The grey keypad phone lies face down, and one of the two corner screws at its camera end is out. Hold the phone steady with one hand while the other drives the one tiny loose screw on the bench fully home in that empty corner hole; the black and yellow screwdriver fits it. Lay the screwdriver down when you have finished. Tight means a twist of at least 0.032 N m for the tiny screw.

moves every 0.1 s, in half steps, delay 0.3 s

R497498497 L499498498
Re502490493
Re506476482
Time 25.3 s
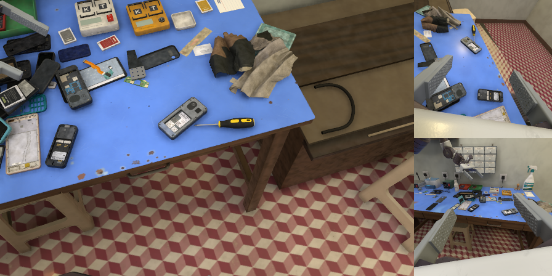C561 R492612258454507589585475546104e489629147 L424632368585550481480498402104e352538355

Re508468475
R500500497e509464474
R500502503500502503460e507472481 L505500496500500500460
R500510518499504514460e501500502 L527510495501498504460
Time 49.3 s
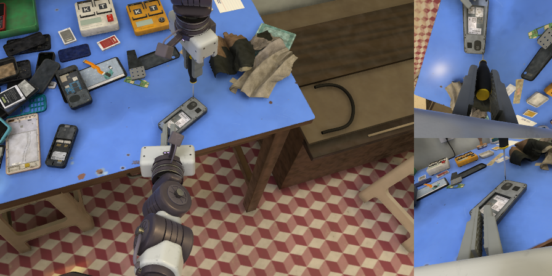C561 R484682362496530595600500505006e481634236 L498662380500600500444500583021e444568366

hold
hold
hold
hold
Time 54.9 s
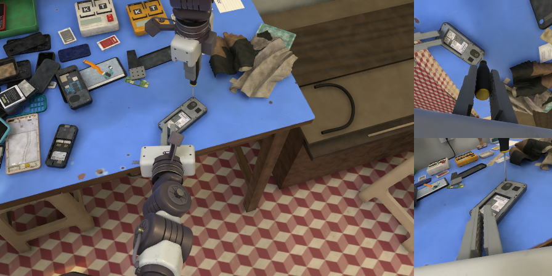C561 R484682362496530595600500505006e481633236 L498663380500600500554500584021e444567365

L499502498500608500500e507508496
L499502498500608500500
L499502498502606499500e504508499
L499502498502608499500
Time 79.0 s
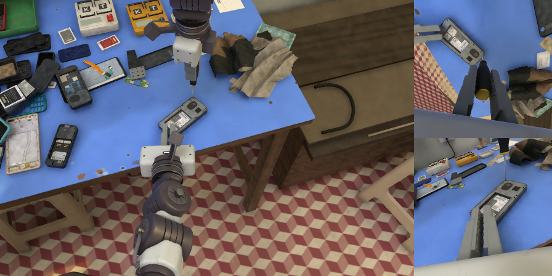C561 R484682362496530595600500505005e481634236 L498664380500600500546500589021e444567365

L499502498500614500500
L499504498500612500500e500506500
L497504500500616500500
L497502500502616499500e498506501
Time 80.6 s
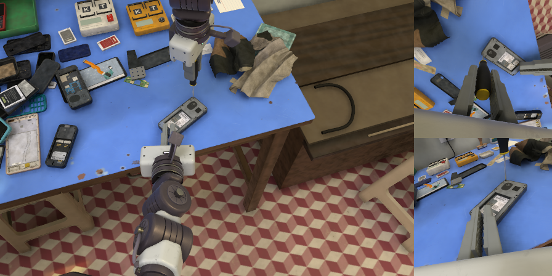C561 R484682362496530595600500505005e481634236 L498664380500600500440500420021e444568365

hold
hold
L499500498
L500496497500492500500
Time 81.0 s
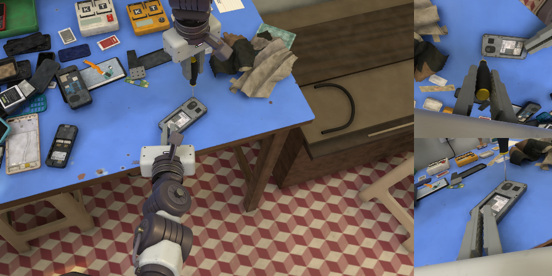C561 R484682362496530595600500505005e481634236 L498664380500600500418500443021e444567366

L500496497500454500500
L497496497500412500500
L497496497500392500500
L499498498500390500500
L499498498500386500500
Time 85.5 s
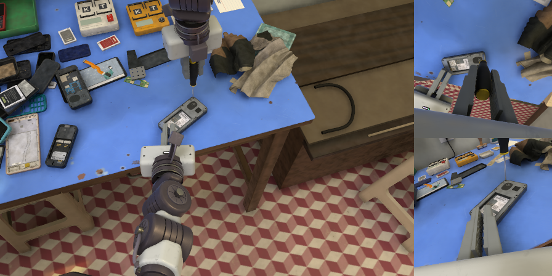C561 R484682362496530595600500505005e481634236 L498664380500600500599500515021e444568366

L499504498500616500500
L497504500500616500500e506506498
L496504498502616499500
L497504500502616499500e502504499
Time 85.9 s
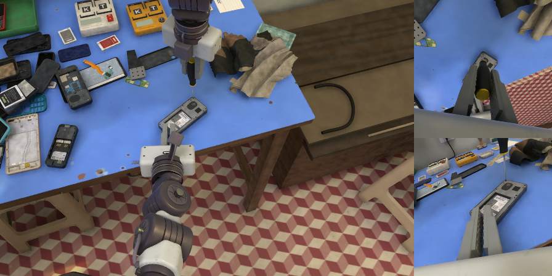C561 R484682362496530595600500505005e481633236 L498664380500600500579500438021e444568366

L499504498500616500500e506510498
L499504498500616500500
L499504498500616500500e507504496
L499504498500616500500
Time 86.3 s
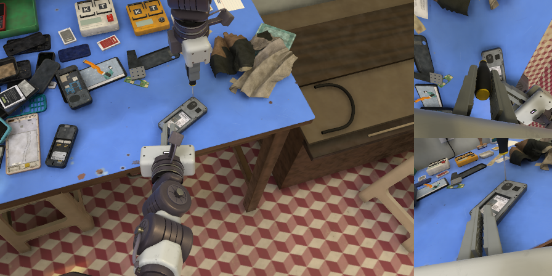C561 R484682362496530595600500505005e481634236 L498664380501600500507500400021e443568366

L499504498500608500500e509504495
L499504498500568500500
L496504498500528500500
hold
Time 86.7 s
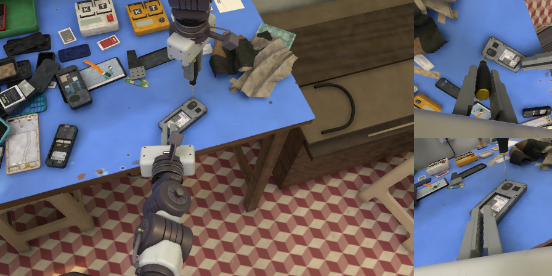C561 R484682362496530595600500505005e481634236 L498664380500600499431500427021e444567365

hold
L497480500
L496458498502496499500
L496460498498480488500
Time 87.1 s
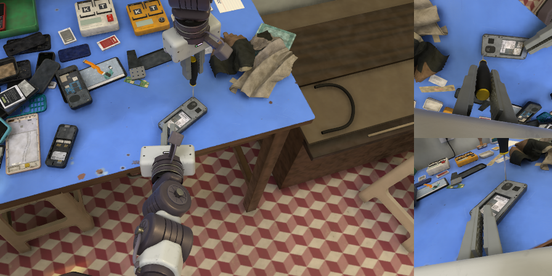C561 R484682362496530595600500505005e481634236 L498664380501600499418500443021e444567366

R499508493 L492482499497464479500
R498490488 L491500502495452470500
R499468477497500500524 L491508502494448468500
R502448456 L490510501494448468500
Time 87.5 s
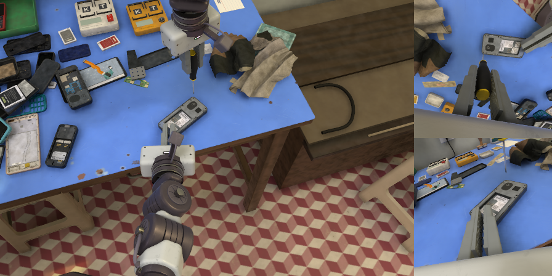C561 R484682362495530595600500505005e481634236 L497658380506600499424504435021e435565370

R504444431 L490510501496446467500
R504454410 L488510502496448467500
R504460400 L488510505496448467500
R503464395 L488510508496448467500
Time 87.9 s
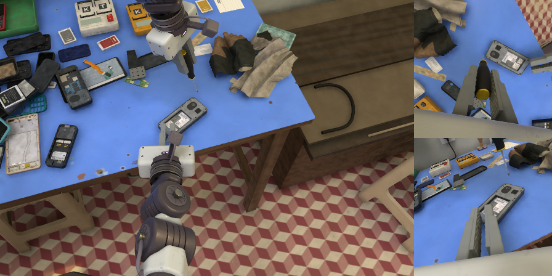C561 R484676356496531595600500504016e491632224 L496660382528596502456515412021e416571377

R502466398 L487510509496446467500
R502472416 L485510507496448467500
R502480438 L484510509494448468500
R500488466 L482510510494448468500
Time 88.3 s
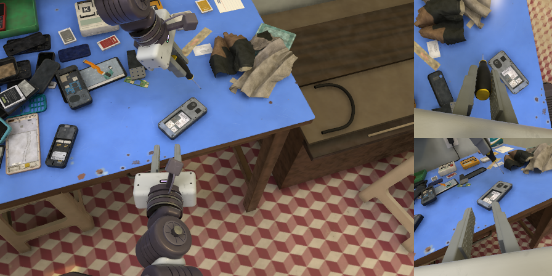C561 R485667335496531595600500504030e500630203 L493663383547587514497518402021e401577379

L483512511496448467500e486514499
L482518510498452470500
L485524507496458474500
L488536502497474484500
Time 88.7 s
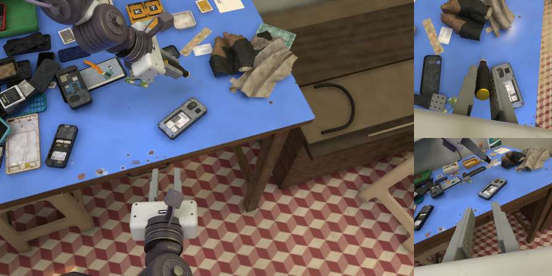C561 R486664324496531595600500504030e502629195 L490665385557576531538509408021e394581379

L493544498499490493509
L489542491
L481540484
L477540483
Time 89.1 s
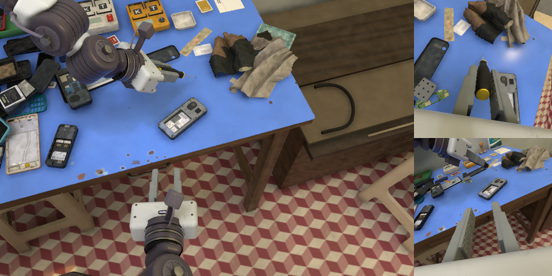C561 R486664324495531595600500505030e502629195 L488672387559568544560500420021e397585378

L481540484
L485542486
L488540489
L492524494
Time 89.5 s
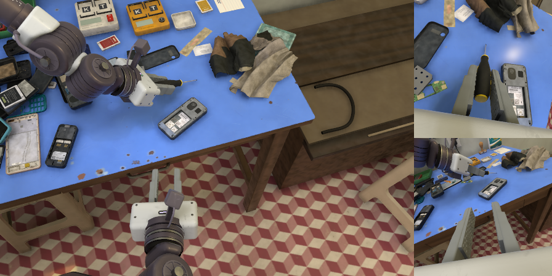C561 R486664324495531595600500505030e502629195 L484682384559567545561500420022e398589378

hold
hold
hold
hold
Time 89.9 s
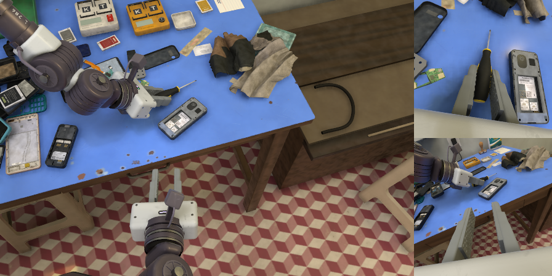C561 R486664324495531595600500505030e502629195 L483687383559567545560500420021e400592377

hold
R499500498
R500500500
hold
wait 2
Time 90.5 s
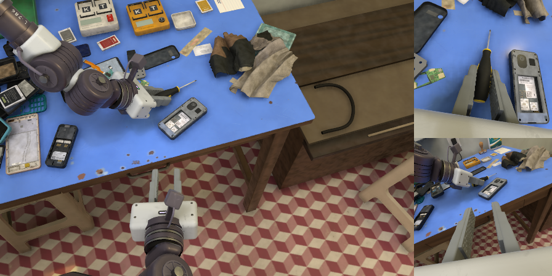C561 R486664324495531595600500505030e502629195 L483687383559567545560500420021e400592377

L497500497500500503515
L499498496
L499498496500498500500
L499496496
L499480493
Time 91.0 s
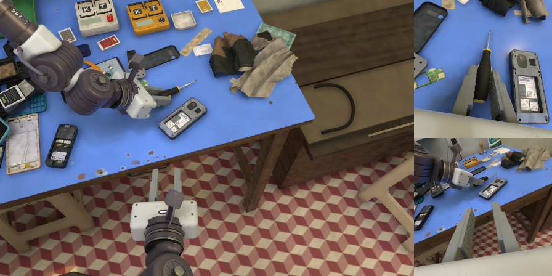C561 R486664324495531595600500505030e502629195 L482687383558567545561501420026e400592378

L497462490
L491444489
L487436490
L488426492
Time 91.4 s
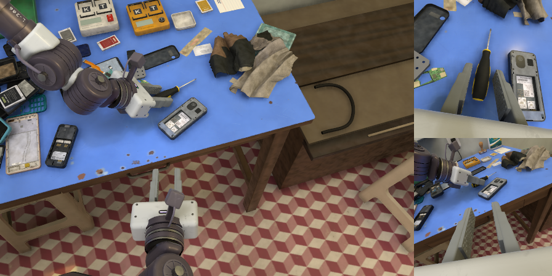C561 R486664324496531595600500505030e502629195 L482684382558567545561500421036e398590378

L491418492
L491414492
L491412492
L494426492
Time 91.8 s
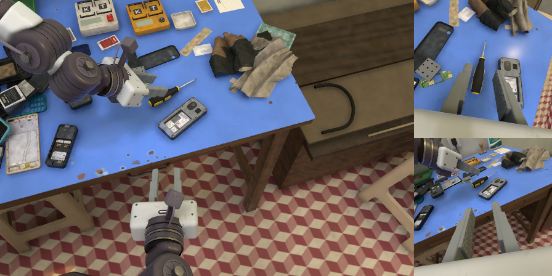C561 R486664324495531595600500505030e502629195 L480669381559567545561500421036e389584378

L496444495
L497470497
hold
hold
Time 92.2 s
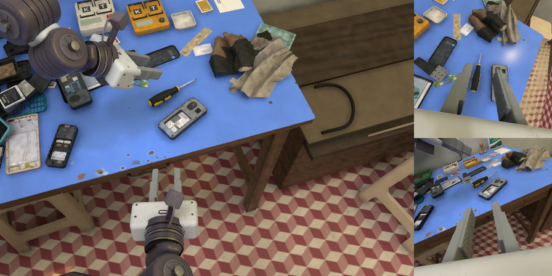C561 R486664324495531595600500505030e502629195 L478653380559567545561500421036e383580377

hold
hold
hold
hold
L500496497
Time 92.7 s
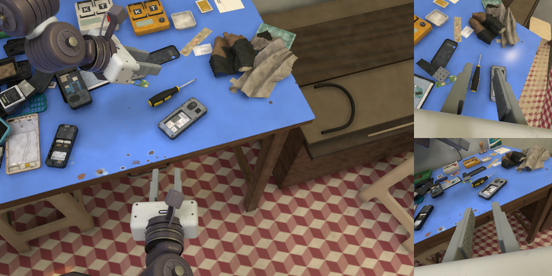C561 R486664324495531595600500505030e502629195 L478652380558567545561500421036e383580377

hold
hold
hold
hold
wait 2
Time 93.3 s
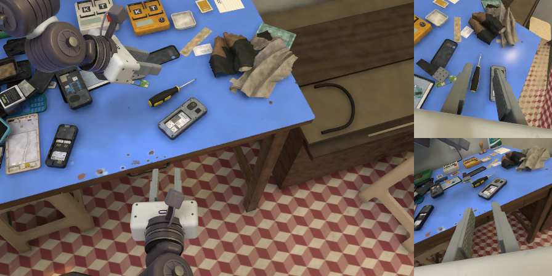C561 R486664324495531595600500505030e502629195 L478652380558567545561500421036e384580377

hold
hold
hold
hold
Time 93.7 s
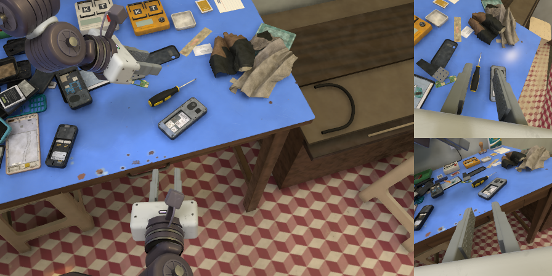C561 R486664324495531595600500505030e502629195 L478652380558567545561500421036e384580377

hold
hold
hold
hold
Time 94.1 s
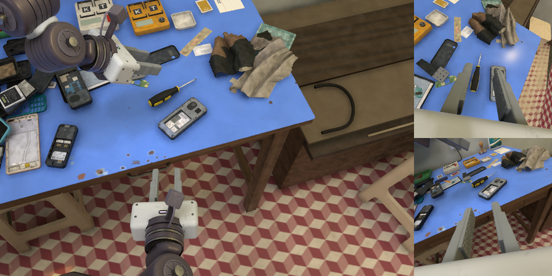C561 R486664324495531595600500505030e502629195 L478652380558567545561500421036e384580377

done
